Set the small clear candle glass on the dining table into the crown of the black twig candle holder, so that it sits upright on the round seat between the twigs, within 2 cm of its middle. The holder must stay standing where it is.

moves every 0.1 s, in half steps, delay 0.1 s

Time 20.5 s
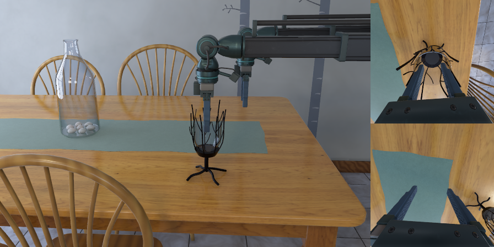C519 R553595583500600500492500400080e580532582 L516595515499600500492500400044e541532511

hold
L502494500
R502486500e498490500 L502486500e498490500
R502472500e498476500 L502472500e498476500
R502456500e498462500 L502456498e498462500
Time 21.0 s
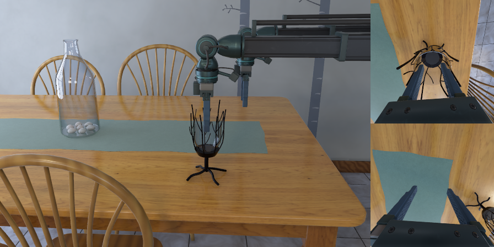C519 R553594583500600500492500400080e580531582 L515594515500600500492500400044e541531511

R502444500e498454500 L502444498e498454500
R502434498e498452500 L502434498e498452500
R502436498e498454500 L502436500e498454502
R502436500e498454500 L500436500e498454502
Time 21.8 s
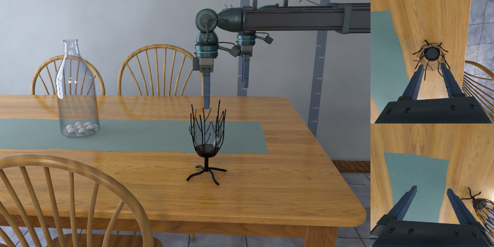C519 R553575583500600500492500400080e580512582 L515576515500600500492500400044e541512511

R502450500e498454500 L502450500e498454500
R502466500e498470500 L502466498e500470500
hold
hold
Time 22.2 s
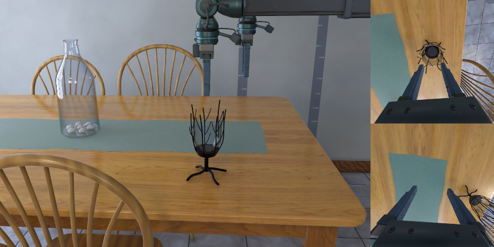C519 R553567583500600500492500400080e580504582 L515567515499600500492500400044e541504511

L502498500
hold
hold
L508494500501500506536
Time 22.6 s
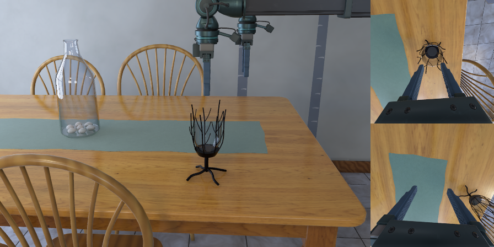C519 R553567583500600500492500400080e580504582 L515567515499600500492500400044e541504511

L515494499500500512500
L525492497502502521500
L533488496503502527500
L540484495504502533500
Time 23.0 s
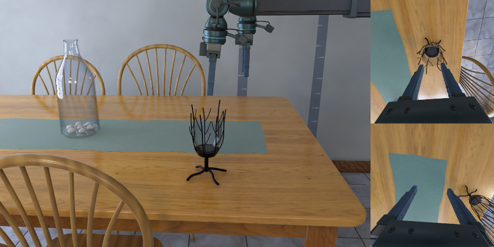C519 R553567583500600500492500400080e580504582 L518566515489599501491500400052e548504510

L542480496503502535500
L542474496503502535500
L540470495503502535500
L540464495503502537500
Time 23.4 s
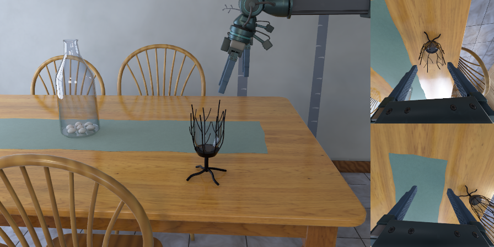C519 R553567583500600500492500400080e580504582 L527563514465594504490501401080e571504508

L542460496503502535500
L542458496504502533500
L537458497502502531500
L529464497501502525500
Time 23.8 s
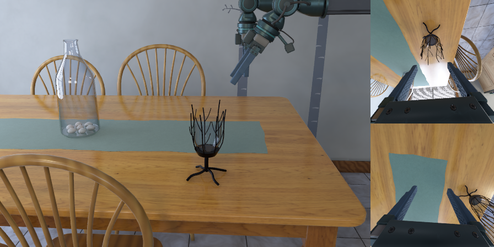C519 R553567583500600500492500400080e580504582 L535555513443582507488501401080e593504505

L521474498501502516500
L511484498500500508500
hold
hold
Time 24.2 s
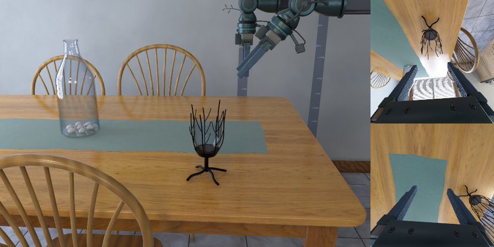C519 R553567583500600500492500400080e580504582 L538551512435576508488500401080e604504504

hold
L502496500
hold
hold
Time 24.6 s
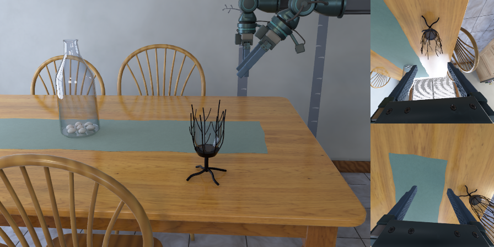C519 R553567583500600500492500400080e580504582 L538551513435576508488500401080e604504504

hold
hold
hold
hold
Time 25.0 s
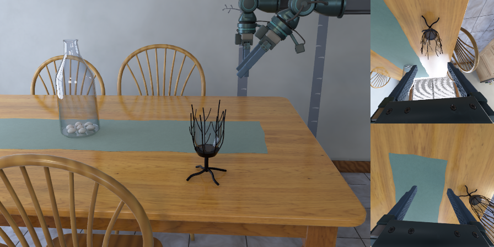C519 R553567583500600500492500400080e580504582 L538551513435576508488500401080e604504504

done
